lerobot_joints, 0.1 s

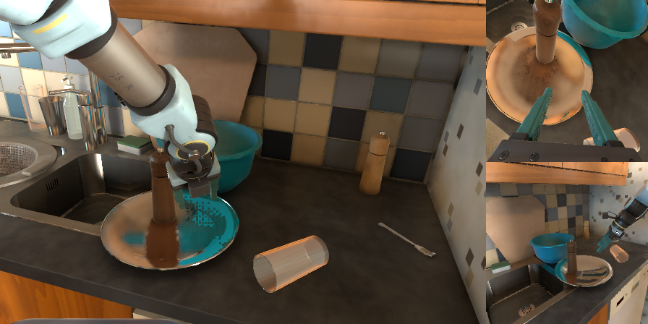R joints 92 4 31 131 48 23 85, 447 -502 132, 51 -27 -82, -18 -96 20, 52. Torso joints 631. Camera -104 -271 504, 77 -46 -44, -49 -87 5
{"j1.pos": 92.2, "j2.pos": 3.8, "j3.pos": 31.2, "j4.pos": 130.7, "j5.pos": 48.0, "j6.pos": 22.9, "j7.pos": 84.7, "grip.pos": 64, "t1.pos": 630.7}

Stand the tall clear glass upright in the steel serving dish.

{"j1.pos": 91.5, "j2.pos": 3.7, "j3.pos": 29.9, "j4.pos": 129.4, "j5.pos": 38.0, "j6.pos": 24.2, "j7.pos": 84.4, "grip.pos": 100, "t1.pos": 630.7}
